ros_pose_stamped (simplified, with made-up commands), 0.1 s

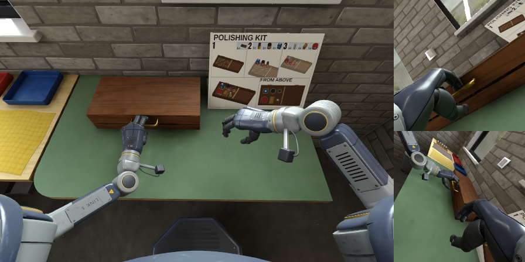R 389 -121 163, 9 17 -98, 44 87 20, 39, tips 15 20 124, 23 74 125, 6 74 125, -10 40 66, -22 39 60. L 491 199 61, 78 -2 -62, -62 0 -78, 38, tips 15 -19 124, 23 -74 123, 6 -70 124, -10 -40 63, -22 -40 57. Base. Head 0 59. Camera 99 0 676, 52 0 -85, 0 -100 0
right_pose: {position: {x: 0.3891, y: -0.1205, z: 0.1633}, orientation: {x: 0.232, y: 0.968, z: 0.096, w: 0.024}}
right_gripper: {position: 0.0393}
right_thumb: {thumb_x: 0.0152, thumb_y: 0.0197, thumb_z: 0.1240}
right_index: {index_x: 0.0235, index_y: 0.0742, index_z: 0.1252}
right_middle: {middle_x: 0.0064, middle_y: 0.0739, middle_z: 0.1249}
right_ring: {ring_x: -0.0099, ring_y: 0.0403, ring_z: 0.0663}
right_little: {little_x: -0.0215, little_y: 0.0392, little_z: 0.0598}
left_pose: {position: {x: 0.4913, y: 0.1993, z: 0.0610}, orientation: {x: -0.635, y: 0.639, z: -0.313, w: 0.301}}
left_gripper: {position: 0.0377}
left_thumb: {thumb_x: 0.0149, thumb_y: -0.0195, thumb_z: 0.1242}
left_index: {index_x: 0.0229, index_y: -0.0740, index_z: 0.1235}
left_middle: {middle_x: 0.0059, middle_y: -0.0703, middle_z: 0.1242}
left_ring: {ring_x: -0.0096, ring_y: -0.0401, ring_z: 0.0630}
left_little: {little_x: -0.0218, little_y: -0.0399, little_z: 0.0568}
base: {forward: 0.0000, left: 0.0000, turn_left: 0.000}
head: {pan: -0.001, tilt: 1.025}

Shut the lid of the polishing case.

right_pose: {position: {x: 0.3899, y: -0.1206, z: 0.1630}, orientation: {x: 0.232, y: 0.968, z: 0.096, w: 0.023}}
right_gripper: {position: 0.0389}
right_thumb: {thumb_x: 0.0153, thumb_y: 0.0196, thumb_z: 0.1240}
right_middle: {middle_x: 0.0064, middle_y: 0.0741, middle_z: 0.1249}
right_ring: {ring_x: -0.0099, ring_y: 0.0410, ring_z: 0.0659}
right_little: {little_x: -0.0215, little_y: 0.0392, little_z: 0.0601}
left_pose: {position: {x: 0.4942, y: 0.2001, z: 0.0613}, orientation: {x: -0.635, y: 0.639, z: -0.312, w: 0.302}}
left_gripper: {position: 0.0460}
left_thumb: {thumb_x: 0.0149, thumb_y: -0.0191, thumb_z: 0.1241}
left_index: {index_x: 0.0231, index_y: -0.0803, index_z: 0.1238}
left_middle: {middle_x: 0.0068, middle_y: -0.0793, middle_z: 0.1252}
left_ring: {ring_x: -0.0097, ring_y: -0.0401, ring_z: 0.0644}
left_little: {little_x: -0.0217, little_y: -0.0399, little_z: 0.0582}
base: {forward: 0.0001, left: 0.0001, turn_left: 0.000}
